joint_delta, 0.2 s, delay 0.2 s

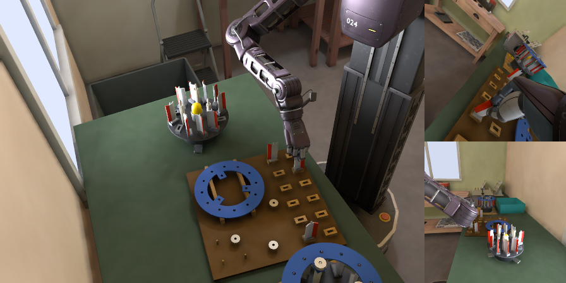R joints 47 33 -81 113 39 -54 20, 393 31 946, 0 0 -100, 49 87 0, 1, tips 13 31 105, 20 44 106, 6 46 105, -8 34 53, -18 33 49. Torso joints 818. Base. Camera 1045 482 1853, -41 -54 -73, -73 67 -9

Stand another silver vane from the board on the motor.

R532518519548537461509499t501508497i499499499m500498499r500500498l501500499
